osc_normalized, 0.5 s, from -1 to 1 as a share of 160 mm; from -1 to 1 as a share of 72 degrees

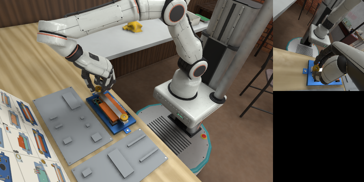R 526 -134 68, -2 1 -100, -92 39 2, 23, tips 21 42 177, 34 87 178, 9 85 178, -14 60 80, -31 60 73. Base. Camera 837 396 616, -53 -52 -67, -77 63 12

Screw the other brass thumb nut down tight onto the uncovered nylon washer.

[-0.016, 0.003, 0.009, 0.006, -0.004, 0.767, 0.52, -0.002, -0.030, -0.004, 0.000, 0.035, 0.001, 0.000, 0.047, 0.001, 0.001, -0.015, 0.040, -0.001, -0.010, 0.036, 0.000, 0.000, 0.000]
